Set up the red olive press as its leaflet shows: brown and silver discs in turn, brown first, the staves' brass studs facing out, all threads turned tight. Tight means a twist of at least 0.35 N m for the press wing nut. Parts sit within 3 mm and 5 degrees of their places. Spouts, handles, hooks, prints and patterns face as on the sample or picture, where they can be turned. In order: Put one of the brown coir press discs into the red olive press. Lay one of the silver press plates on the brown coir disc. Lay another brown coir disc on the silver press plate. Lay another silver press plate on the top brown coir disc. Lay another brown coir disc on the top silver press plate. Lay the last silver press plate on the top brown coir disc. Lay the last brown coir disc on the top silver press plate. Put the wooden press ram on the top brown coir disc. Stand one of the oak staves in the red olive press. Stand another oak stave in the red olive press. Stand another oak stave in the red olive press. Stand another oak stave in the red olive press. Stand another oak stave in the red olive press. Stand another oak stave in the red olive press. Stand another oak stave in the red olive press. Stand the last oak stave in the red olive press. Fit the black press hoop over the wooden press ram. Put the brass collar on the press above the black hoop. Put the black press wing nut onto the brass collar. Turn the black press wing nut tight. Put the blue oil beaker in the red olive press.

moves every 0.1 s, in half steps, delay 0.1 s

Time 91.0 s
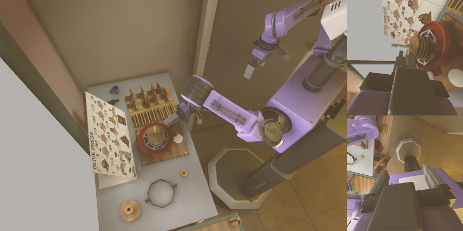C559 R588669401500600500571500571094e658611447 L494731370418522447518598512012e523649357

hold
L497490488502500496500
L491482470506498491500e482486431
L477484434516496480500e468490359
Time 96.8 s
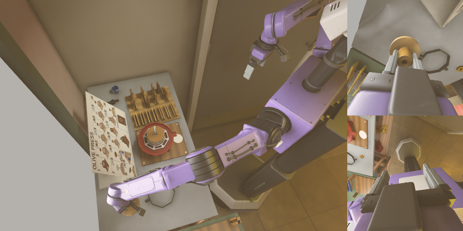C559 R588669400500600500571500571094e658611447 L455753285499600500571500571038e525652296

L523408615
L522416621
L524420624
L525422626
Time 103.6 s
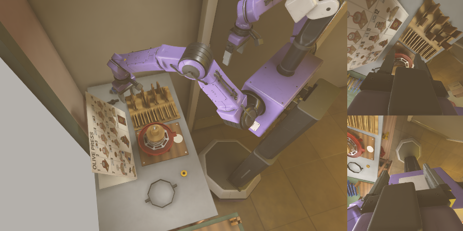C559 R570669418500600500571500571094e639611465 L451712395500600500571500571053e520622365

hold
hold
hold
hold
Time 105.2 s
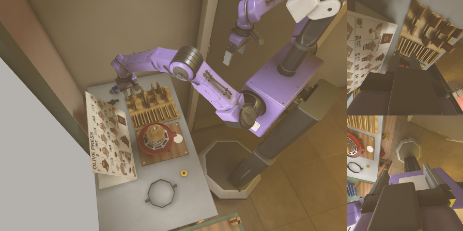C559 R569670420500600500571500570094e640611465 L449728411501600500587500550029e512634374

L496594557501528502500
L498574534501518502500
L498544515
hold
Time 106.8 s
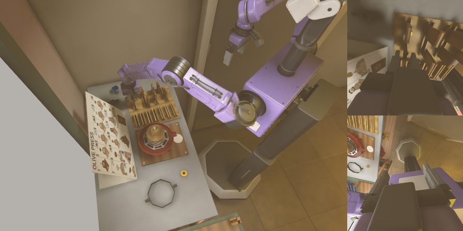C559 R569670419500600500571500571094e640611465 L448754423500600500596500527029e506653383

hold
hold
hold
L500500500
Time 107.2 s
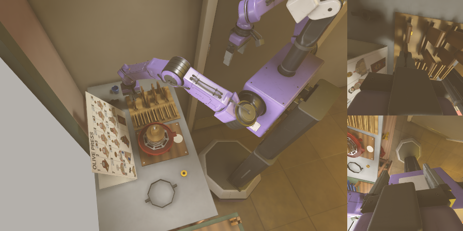C559 R569669419500600500571500571094e640611465 L448754422500600500596500527008e506653383

hold
hold
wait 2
L500482500
L500462500
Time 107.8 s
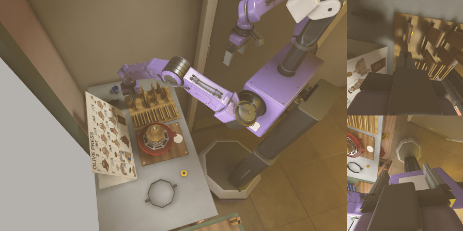C559 R569669419500600500571500571094e640611465 L448754423500600500596500527008e506653383

L500436500500502500500
L505422497500498500500
L513428483500488500500
L523442469501474497500
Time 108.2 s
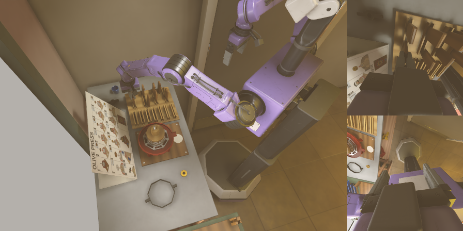C559 R569670420500600500571500570094e640611465 L448747423499600500596501527008e507648382

L531454459501460494500
L535462454501454494500
L537468453501452494500
L537472450501452494500
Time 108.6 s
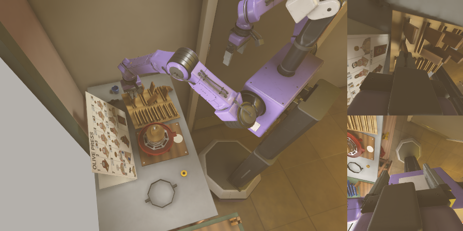C559 R569670419500600500571500571094e640611465 L451739417498600500589502545009e512638379

L537476450501452494500
L541482445500448493500
L543482444498446494500
L540480444498448494500
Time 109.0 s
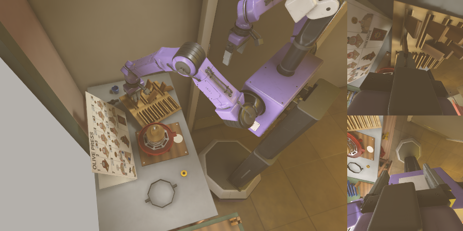C559 R569670420500600500571500570094e640611465 L456736409498600501575501567009e517630376

L540480444500450496500
L540482444500452496500
L539482442500454496500
L539482442500454496500
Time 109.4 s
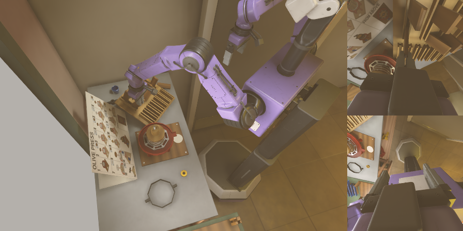C559 R569670420500600500571500570094e640611465 L462733401498600501551500586008e522624374

L535480447501452497500
L534492450499452498500
L531494452499452498500
L532496454499452498500
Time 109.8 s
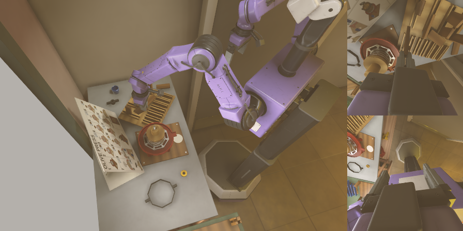C559 R570669419500600500571500571094e640611465 L468730391500600501526499597008e527619371

L531490452500452500500
L534490450500452500500
L534492450500452500500
L532498454499454498500
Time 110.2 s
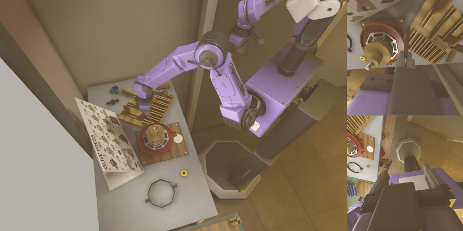C559 R569670419500600500571500571094e640611465 L474729384500600501498499600008e532615370

L522508464497466499500
L514516477497478499500
L507516489
hold
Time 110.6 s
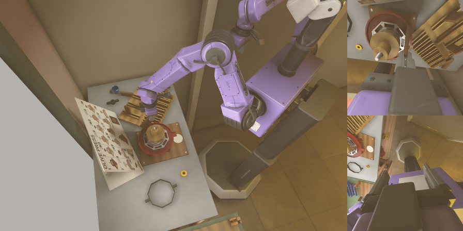C559 R569670419500600500571500571094e640611465 L478730377500600500475500597008e535614371

hold
hold
L501480502
L503458501
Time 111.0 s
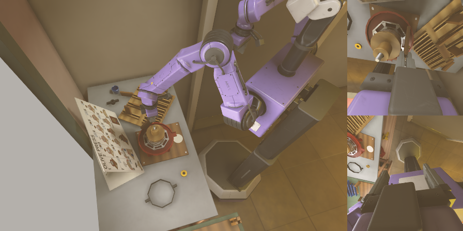C559 R569669419500600500571500571094e640611465 L478731376500600500474500597008e535614371

L507422500499508498500
L515400498497516495500
L525402498495526489500e558474487
L534420497492534484500e546482490
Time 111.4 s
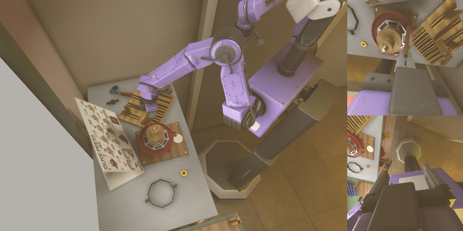C559 R569670419500600500571500571094e640611465 L480718376501600499479501598008e542610369

L537450498490540480500
L537472498488544481500
L538488497488544481500
L540498496488544481500
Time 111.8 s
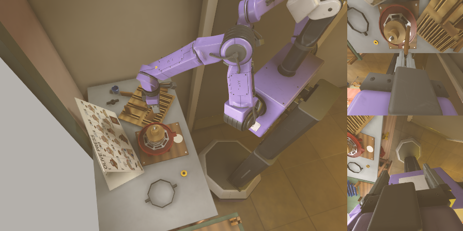C559 R569670419500600500571500571094e640611465 L486710376510599492503508600008e548608367

L540504496490544480500
L540510496490544480500
L537512495490544480500
L535514495488544481500
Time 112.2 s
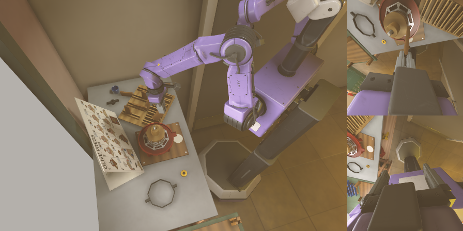C559 R570669419500600500571500571094e640611465 L493710375518597482529512595008e548608367

L532514494489544483500
L531516492491542482500
L528516492491542482500
L524516489490542480500
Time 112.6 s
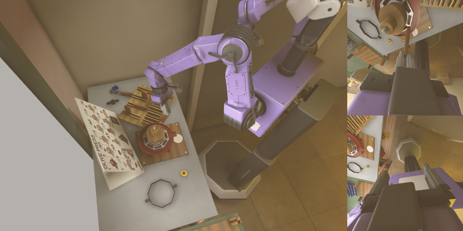C559 R569669419500600500571500571094e640611465 L498713374522593471553513584008e547608368

L517518489488544481500
L513518487488544481500
L506520484489544483500
L503522482491544482500
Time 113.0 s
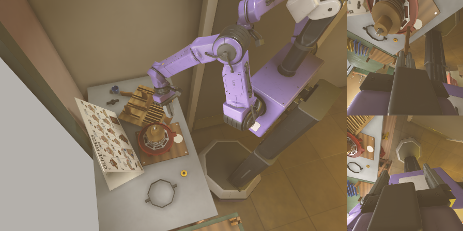C559 R569669419500600500571500571094e640611465 L501716372523588459574511566008e545610370

L496524479491544482500
L489526476491544482500
L484530475489544483500
L482534476489542483500
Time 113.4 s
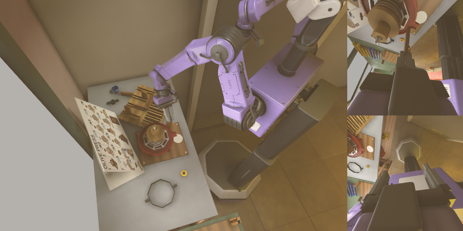C559 R570669419500600500571500571094e640611465 L500720369520584449589505545008e540612372

L485540481491534486500
L490540488495522492500
L496530493498512497500
L499516498
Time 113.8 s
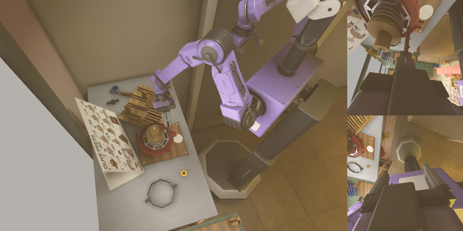C559 R569669419500600500571500571094e640611465 L498727365516580442596500527008e535616375

hold
hold
hold
hold
L492506498
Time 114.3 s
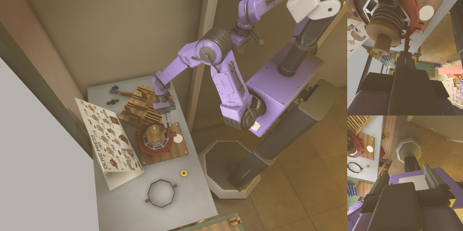C559 R570669419500600500571500571094e640611465 L498728365516580442597500526008e534617375

L484514494502500499500
L484524494
L490530495
L496532498
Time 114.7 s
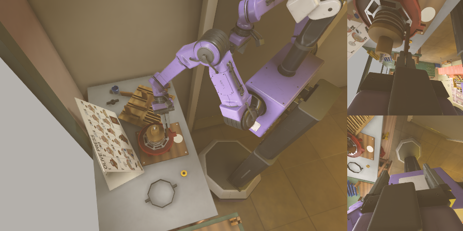C559 R570669419500600500571500571094e640611465 L496730365516580442597499526008e531618375

L499528498
L501520502
hold
hold
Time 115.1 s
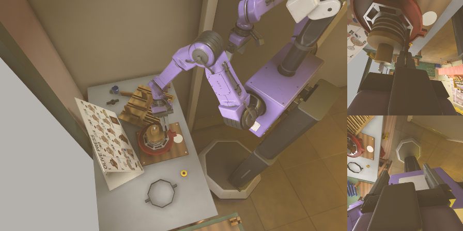C559 R569669419500600500571500571094e640611465 L495735364516580442597499526008e528621377

hold
L500500500500500500516
hold
hold
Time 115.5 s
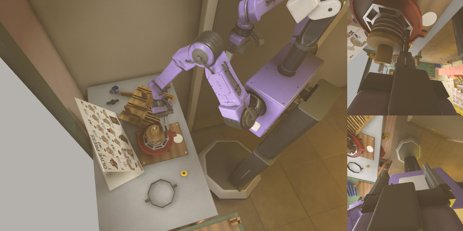C559 R570669419500600500571500571094e640611465 L495735365516580442597499526023e528621378

hold
hold
hold
L500486500
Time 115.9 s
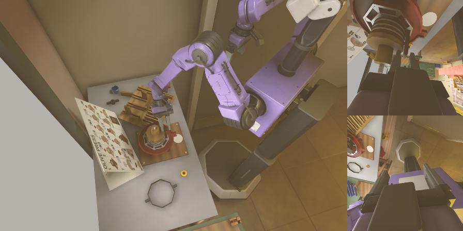C559 R569669419500600500571500571094e640611465 L495735365516580442597499526024e528621378

L498474504
L494472525505492504500
L488480552510482508500
L480494584514472515500
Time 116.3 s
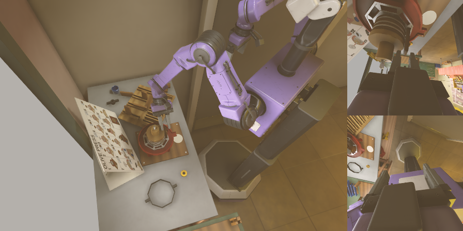C559 R569669419500600500571500570094e640611465 L495732365516580442596500526024e530619377

L474506604518466517500
L469514616519464519500
L470518621522462519505
L468520622522462519500
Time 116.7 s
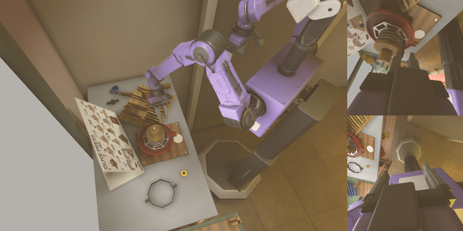C559 R569669419500600500571500571094e640611465 L491732381518586453590505543024e529621380

L467520620522460519500
L464522620522460519500
L462520616523460521500
L460522616523462521500
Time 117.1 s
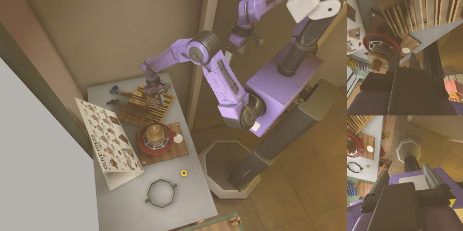C559 R570669419500600500571500571094e640611465 L485736404516594470575508566029e526628386

L455520612521462522500
L446518605521462522500
L438518596521460522500
L421520581522462519500
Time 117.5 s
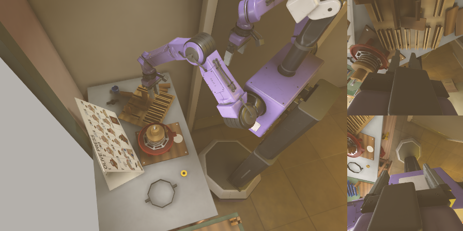C559 R569669419500600500571500571094e640611465 L478738420511598482560508580029e525632391

L413524565522464519500
L426530540516474514500
L452534521511484510500
L479528508
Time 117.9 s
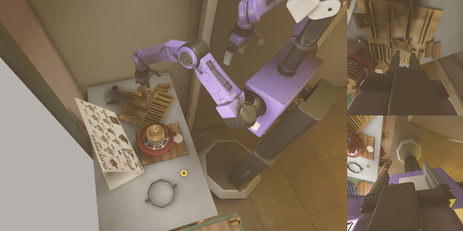C559 R569669420500600500571500571094e640611465 L465742432503600495542504591029e520641394

hold
hold
hold
hold
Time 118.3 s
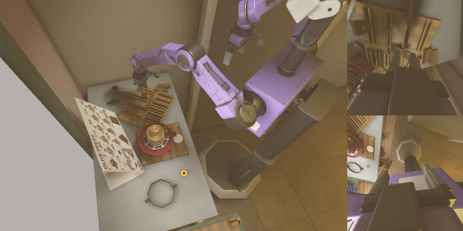C559 R569669419500600500571500571094e640611465 L463746433501600497539502592029e519644394

hold
L500514500500498500500
L500526500
L500538500
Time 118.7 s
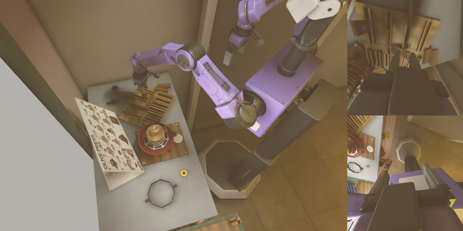C559 R569669419500600500571500571094e640611465 L463746433501600497539502592029e519644394

L500538500
L502528499
hold
L500504500
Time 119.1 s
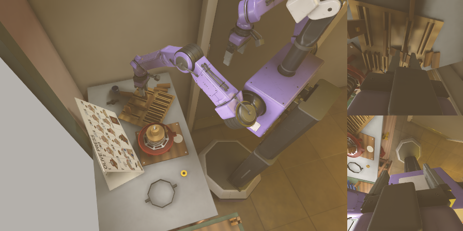C559 R569670419500600500571500571094e640611465 L463752433501600497538502592029e518648395

L500500500500500500471
hold
hold
hold
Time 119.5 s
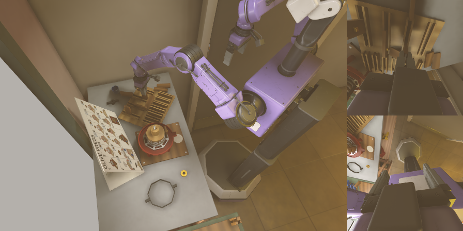C559 R569669419500600500571500571094e640611465 L463753433501600497538502592008e517648396

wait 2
L500486500
L500470500
L500458500
L500458500
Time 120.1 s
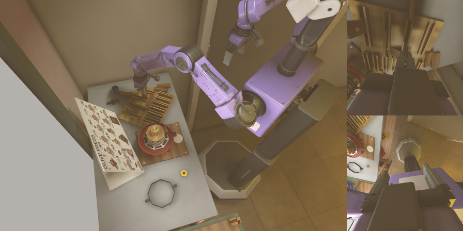C559 R569670419500600500571500571094e640611465 L463751433501600497538502592008e518647395

L500470500
L501484502
hold
hold
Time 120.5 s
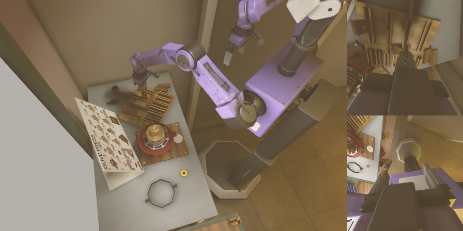C559 R570669419500600500571500571094e640611465 L463745433501600497538502592008e519644394

hold
hold
L500482500
L501468497
L499458487500490500500
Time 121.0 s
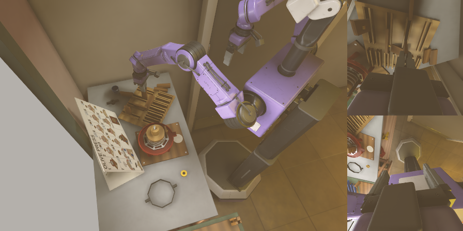C559 R569669419500600500571500571094e640611465 L463745434501600497538502592008e519644394

L497464473498478501500
L493472459498466501500
L491480449498458501500
L492484443500452500500
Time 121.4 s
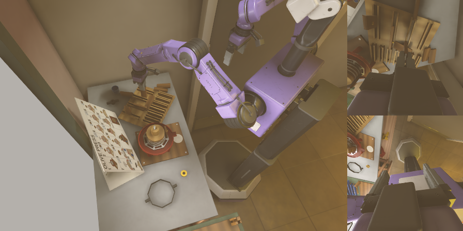C559 R570669419500600500571500571094e640611465 L462739430501600497529503596008e521639392

L491486442500450500500
L493488440500450500500
L491490442500450500500
L494492442498452501500
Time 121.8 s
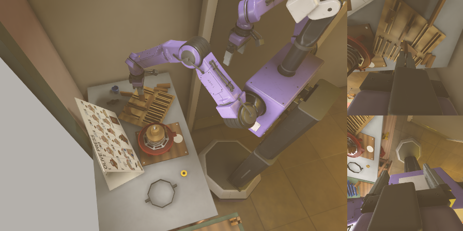C559 R569670419500600500571500571094e640611465 L461736421502600497501503600008e522635389

L492490443498452501500
L492490443498452501500
L492490443500452500500
L492492443500450500500
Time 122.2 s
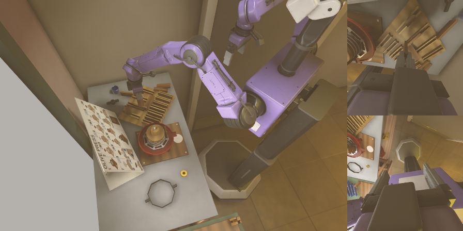C559 R569669419500600500571500571094e640611465 L459735411502600497473503596008e522632387

L491492442498450501500
L491492442498450501500
L491492442498452501500
L492494443501452502500
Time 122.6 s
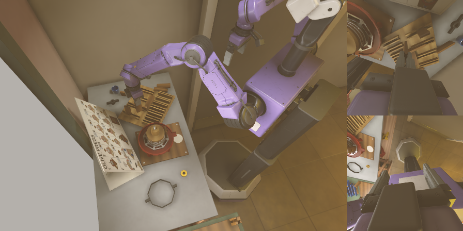C559 R569669419500600500571500571094e640611465 L458733401502600498446503584008e523629384

L492494443501452502500
L494494442499452503500
L494492442498450501500
L495492444498452501500
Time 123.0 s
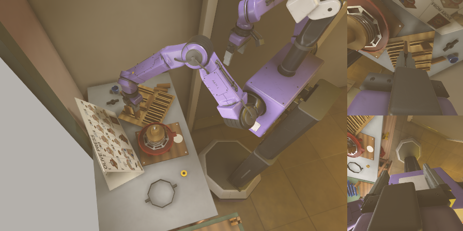C559 R569669419500600500571500571094e640611465 L457732391502600499425502566008e523628382

L495492447500452500500
L496492446500452500500
L496492446500450500500
L498492444498450501500
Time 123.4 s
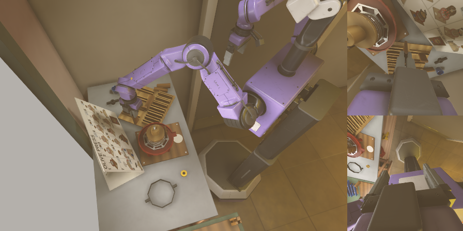C559 R569669419500600500571500571094e640611465 L456731382502600499409502542008e523627380

L499494446498452501500
L500494448498452501500
L501494450500452500500
L503494448500450500500
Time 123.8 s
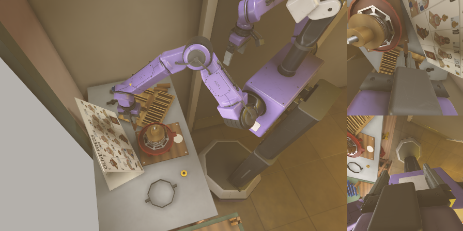C559 R569669419500600500571500571094e640611465 L455730373502600499401502514008e522626379

L504494450498450501500
L508494452499452503500
L509492454499452503500
L513492456501452502500
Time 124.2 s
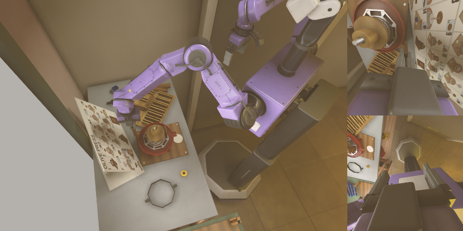C559 R569669419500600500571500571094e640611465 L456729365502600500401502485008e522625377

L514492458500452500500
L519494459500452500500e509498506
L524496463498452501500e511496510
L535496469498452501500e517492513
